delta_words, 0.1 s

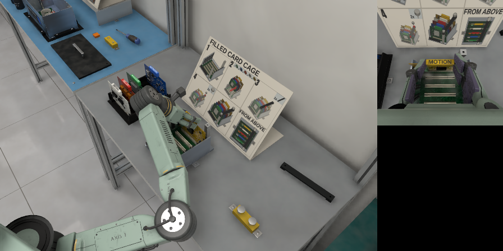R -1 847 767, 52 75 41, 62 0 -79, 61. Base. Camera 989, 0 76 65, 100 0 0

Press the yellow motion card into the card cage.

R right 1 down 12 away 1 tipnear 1 tipleft 1 close 11 B500500500
